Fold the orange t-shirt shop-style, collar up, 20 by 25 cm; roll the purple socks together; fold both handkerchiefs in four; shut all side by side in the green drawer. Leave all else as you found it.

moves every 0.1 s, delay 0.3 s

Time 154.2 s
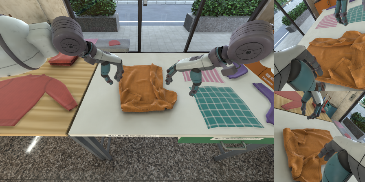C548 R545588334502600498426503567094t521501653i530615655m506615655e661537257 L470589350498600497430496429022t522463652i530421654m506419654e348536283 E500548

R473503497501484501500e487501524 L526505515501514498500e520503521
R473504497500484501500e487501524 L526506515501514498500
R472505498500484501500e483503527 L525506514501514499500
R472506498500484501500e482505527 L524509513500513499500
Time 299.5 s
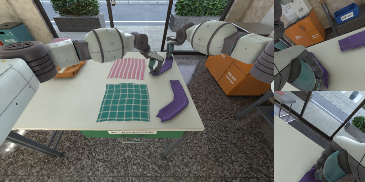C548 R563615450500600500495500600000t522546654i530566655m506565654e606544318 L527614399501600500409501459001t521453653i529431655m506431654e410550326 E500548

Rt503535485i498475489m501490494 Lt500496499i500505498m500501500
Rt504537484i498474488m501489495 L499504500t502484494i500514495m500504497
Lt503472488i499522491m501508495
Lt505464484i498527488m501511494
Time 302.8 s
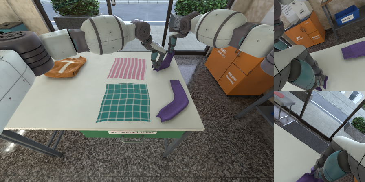C548 R564602448500600500495500600000t521549654i531564655m506560654e609538316 L528601398500600500409500459000t520448653i531438655m506436654e410543326 E500548

R504477477500498500500e523488484 L508476477500498500500
R503481473500498500500e525490482 L507482471500498500500
R502486469499498501500e526492480 L505487467500498500500
R502492466499498501500e526493479 L505493464499498500500
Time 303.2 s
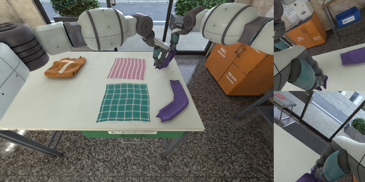C548 R565594443500600500493500600000t521549654i531564655m506560654e615533312 L530593392500600500410500457000t520448653i531438655m506436654e408537326 E500548

R502496465499498500500 L505496464499498500500
R502497465499498500500 L505497464499498500500
R501499465499498500500 L504498464500497500500
R501499465499498500500 L504498464e494491497
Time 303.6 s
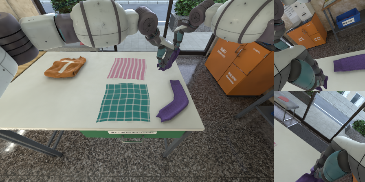C548 R566588430500600501490499600000t521549654i531564655m506560654e627529304 L533587379500600500411500454000t520448653i531438655m506436654e404531325 E500548

R501498464499498500500 L504498463499498500500e497491498
R502498464499498501500 L504498463499498500500e497492498
R502500465499498501500 L504500463499498501500
R501500465499498500500 L505499463500498501500
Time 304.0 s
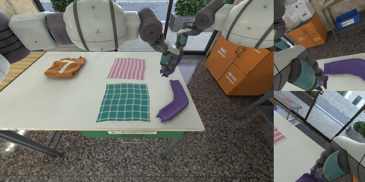C548 R567587414501600501487499599000t521549654i531564655m506560654e637529294 L535586363500600501413501451000t520448653i531438655m506436654e401529323 E500548

R501502465499498500500e516500479 L505501463500497500500
R501502465499498500500e516499476 L504501463e503497501
R500502465499498500500e516501477 L504502463499498500500e504495501
R500502465499498500500e515501477 L505502463499497500500
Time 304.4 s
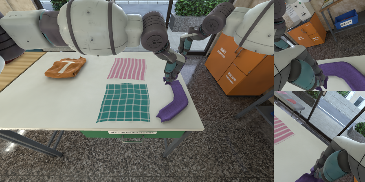C548 R568587399500600501484499599000t521549654i531564655m506560654e645530284 L537586347500600500414500448000t520448653i531438655m506436654e400527323 E500548

R501503465499498500500e515502476 L505503463
R501503465499498500500e515503475 L504503464500498501500
R500503468499498500500e512504479 L504502466500498501500
R500502472499498500500e511502480 L503502470499498500500
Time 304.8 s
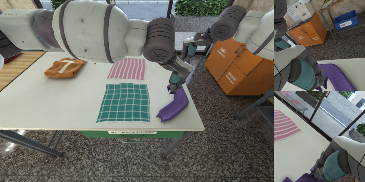C548 R568587384500600501482500598000t521549654i531564655m506560654e652529274 L539586331501600500417501445000t520448653i531438655m506436654e402525323 E500548

R500502478e508501485 L502502476499498500500
R500501484500499500500e505500489 L502501483
R500502490 L501502490
hold
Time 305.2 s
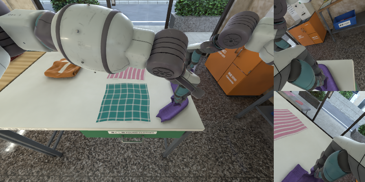C548 R568589370500600500479500598000t521549654i531564655m506560654e657531265 L540587316500600500418500442000t520447653i531438655m506436654e405524325 E500548

R500500500
hold
hold
hold
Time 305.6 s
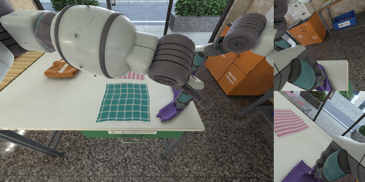C548 R568588365500600501478500598000t521549654i531564655m506560654e659531261 L541587311500600500419500441000t520447653i531438655m506436654e408524325 E500548

R504504499 L504504498
R508508497500501500500 L507508496
R511511496500502501500 L510512495
R511514496500502501500 L509514495
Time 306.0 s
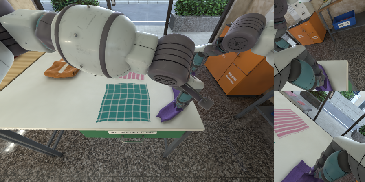C548 R568588365500600500478500598000t521549654i531564655m506560654e659531261 L541587311500600500419500441000t520447653i531438655m506436654e408524325 E500548

R505517498500502500500 L503517498501500500500
R496519502 L495519501
R489519505 L489519504e490511497
R487518507 L487518507e486509496
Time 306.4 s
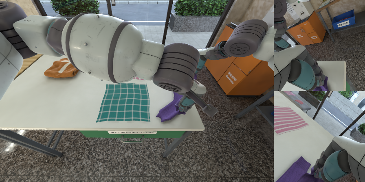C548 R572593364500600500480500598000t521549654i531564655m506560654e661533258 L545592310500600500419500441000t520447653i531438655m506436654e412527327 E500548

R486516507 L486516507
R486516507 L486516507
R485514508 L485514508
R484514508e491502517 L485514508
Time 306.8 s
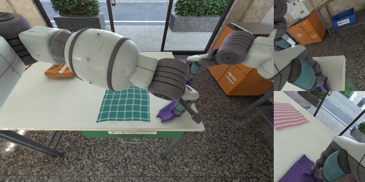C548 R569601365500600500481500598000t521549654i531564655m506560654e659535262 L541600311500600500419500441000t520447653i531438655m506436654e409533326 E500548

R485513507e491502516 L485513507
R487511506e492502514 L487512506
R490510505 L490509505
R493506504 L493506504
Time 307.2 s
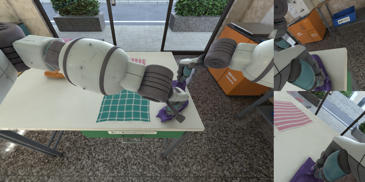C548 R562608369500600500481500598000t521549654i531564655m506560654e655537269 L535607315500600500419500441000t520447653i531438655m506436654e401537324 E500548

R496504502 L496503502
hold
hold
hold
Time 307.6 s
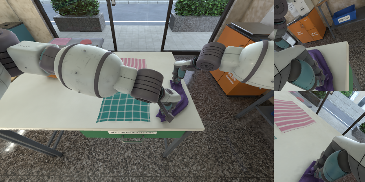C548 R558612371500600500481500598000t521549654i531564655m506560654e653538274 L530611317500600500419500441000t520447653i531438655m506436654e396540321 E500548

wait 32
R501502497500498500500 L501503498
R502504493500496500500 L503505497
R503505492500495500500 L503505496
R503504493500496500500 L502504497
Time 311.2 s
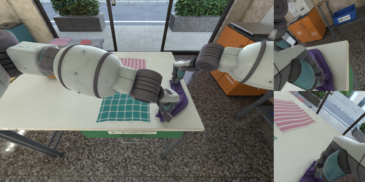C548 R557612371500600500481500598000t521549654i531564655m506560654e652538274 L530611317500600500419500441000t520447653i531438655m506436654e396540321 E500548

R502502495
R500501498
hold
hold
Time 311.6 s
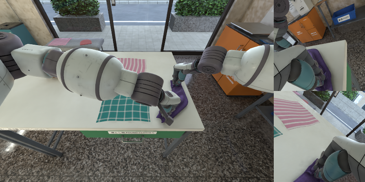C548 R558614368500600500475500597000t521549654i531564655m506560654e654539271 L531613316500600500419500441000t520447653i531438655m506436654e397542322 E500548

hold
Rt504535484i497476489m501492495 Lt505469486i497522490m501510495
Rt503522491i498487494m501500498 Lt503482492i499508496m500502497
Rt501499497i499508500m500513500 Lt501507499i499490500m500487500
Rt500485499i499512498m500523502 Lt502516500i499478500m500483500
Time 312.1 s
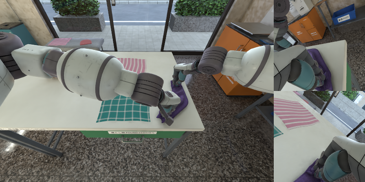C548 R558614368500600500475500597000t521549654i531564655m506560654e654539271 L531613316500600500419500441000t520447653i531438655m506436654e397542322 E500548

Rt500481500i499519500m500521501 Lt502522501i501478500m500483501
Rt500483501i499516499m500513501 Lt501518501i499483500m500487501
R500500500500499500500t500493500i500508500m500504500 Li499493500
Rt500499500i500501500 Lt499503500m500497500
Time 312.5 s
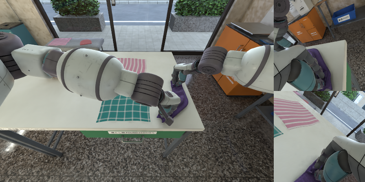C548 R558614368500600500475500597011t521543652i530572654m505576654e654539271 L531613316500600500419500441011t522456653i530426655m506423654e397542322 E500548

hold
hold
hold
hold
hold
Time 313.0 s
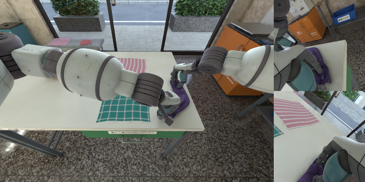C548 R558614368500600500474500597031t521532653i530583655m506584654e654539271 L531613316500600500419500441035t521470653i530415655m506414654e397542322 E500548

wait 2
R500498500 L499498499
R500496500 L499496499
R500493500 L499494499
R500490500 L499491498e499491500
R501485501500496500500 L498487498e497486500
R504479502500491500500e503491494 L497484498
R509473504500487500500e505487491 L496483498
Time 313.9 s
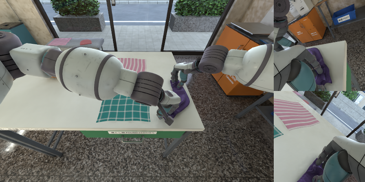C548 R558612368500600500474500597031t521532653i530583655m506584654e655538271 L531612315500600500419500441035t521470653i530415655m506414654e396541322 E500548

R513469507500485500500 L495483498
R517470508499484500500 L494488497
R520468510500484500500 L495490497
R522472510500484500500 L495496496
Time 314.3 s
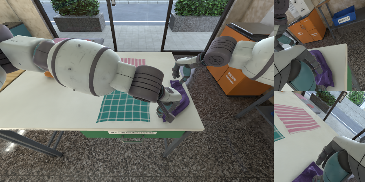C548 R560604369500600501463500593031t521532653i530583655m506584654e656534268 L530605314500600501419501441035t521470653i530415655m506414654e395535321 E500548

R521477510500485500500 L496498497
R513487507500491501500
hold
hold
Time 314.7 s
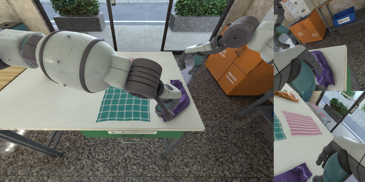C548 R568590372500600500442500581031t521532653i530583655m506584654e658531265 L527600313500600500419500441035t521470653i530415655m506414654e393532320 E500548

hold
L507506502t500497500i500502500m500502500
L514512504m500501500
L515516505t501489498i500506499m500503499
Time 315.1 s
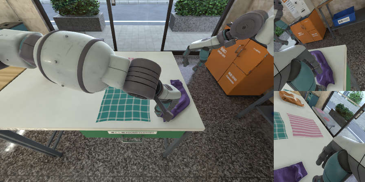C548 R572587374499600501436499577031t521532653i530583655m506584654e658531264 L527600312500600500419500441035t521470653i530415655m506414654e392532320 E500548

L510517505t500498500i500502500m500502500e511510504
L505516504t500495499i500504499e506508502
L502513502t499504501i500499501m500500501
L501508500i500499500m500501500
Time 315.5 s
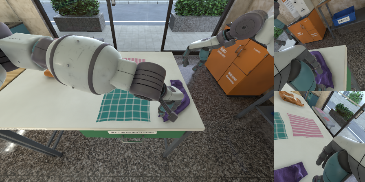C548 R572587374499600500436499577031t521532653i530583655m506584654e658531264 L531604314500600500419500441029t521466653i530417654m506416654e397535322 E500548

hold
Lt500501500i500499500
hold
hold
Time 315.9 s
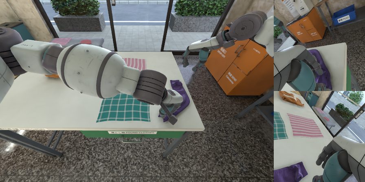C548 R572588374499600500436499577031t521532653i530583655m506584654e658531264 L533610315500600500419500441027t521465653i530419655m506417654e399539323 E500548

L500504500
L500508500
L500510500
L500508500
L500506500
